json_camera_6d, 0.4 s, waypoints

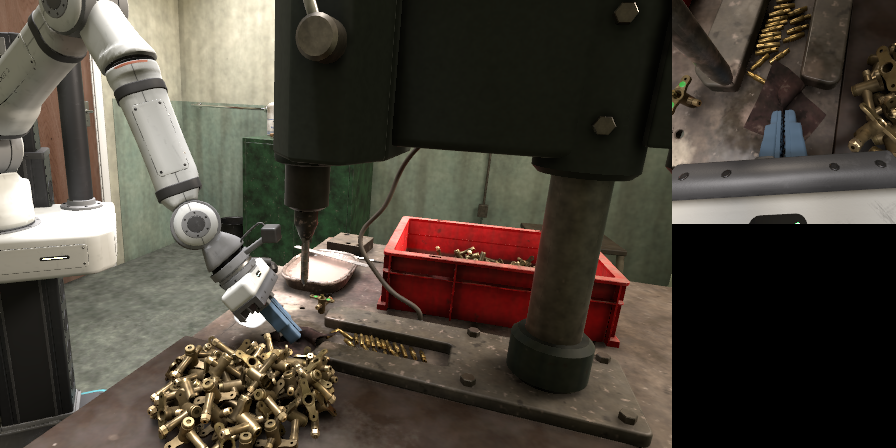R -70 171 712, 64 75 16, -6 25 -97, 2. Camera 364, 5 -97 -26
{"arm": {"position": [-0.070, 0.171, 0.712], "rotation": [0.770, -0.605, -0.203, -0.056, 0.253, -0.966], "gripper": 0.002}}

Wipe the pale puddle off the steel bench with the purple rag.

{"arm": {"position": [-0.070, 0.173, 0.712], "rotation": [0.772, -0.603, -0.203, -0.056, 0.253, -0.966], "gripper": 0.005}}
